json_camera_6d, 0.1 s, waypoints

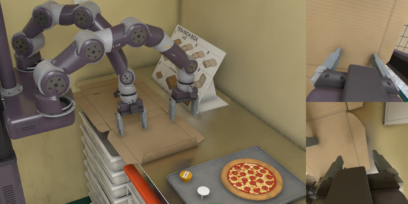R 121 52 1599, -5 88 47, 90 -17 41, 92. L -82 109 1594, 9 94 33, -89 23 -40, 94. Base. Camera 1788, 0 -87 -49
{"right": {"position": [0.121, 0.052, 1.599], "rotation": [-0.443, -0.439, 0.782, 0.895, -0.171, 0.411], "gripper": 0.092}, "left": {"position": [-0.082, 0.109, 1.594], "rotation": [0.451, 0.257, -0.855, -0.888, 0.231, -0.398], "gripper": 0.094}, "base": [0.000, 0.000, 0.000]}

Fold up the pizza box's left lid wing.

{"right": {"position": [0.123, 0.084, 1.618], "rotation": [-0.416, -0.446, 0.792, 0.908, -0.163, 0.385], "gripper": 0.092}, "left": {"position": [-0.083, 0.117, 1.596], "rotation": [0.456, 0.250, -0.854, -0.885, 0.230, -0.405], "gripper": 0.094}, "base": [0.000, 0.000, 0.001]}
